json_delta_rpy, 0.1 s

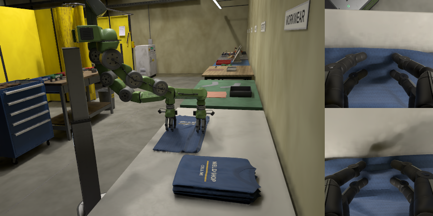R 649 -211 821, 0 0 -100, -64 -77 0, 44, tips 18 -30 146, 18 30 147, -18 29 147, -18 -30 147. L 484 -75 820, 0 0 -100, 64 77 0, 44, tips 18 30 146, 18 -30 147, -18 -30 147, -18 30 146. Base. Camera -182 -1573 1448, 36 89 -28, 92 -39 -5

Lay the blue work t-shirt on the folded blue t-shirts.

{"right": {"position": {"x": 0.3, "y": -0.3, "z": -1.3}}}
